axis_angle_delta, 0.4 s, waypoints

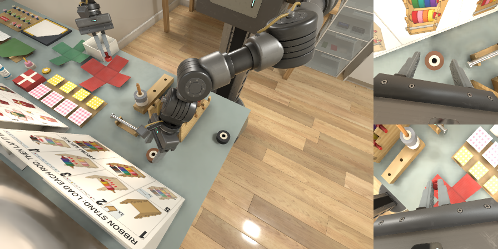R 581 -276 983, 23 39 -89, 87 -50 0, 10. L 749 82 878, 40 -23 -89, -50 -87 0, 66. Camera 903 304 1437, -45 -29 -84, -58 81 3

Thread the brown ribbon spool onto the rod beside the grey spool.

right position: 0.0 0.0 0.0; gripper: 0.0
left position: 0.1 -0.1 -3.5
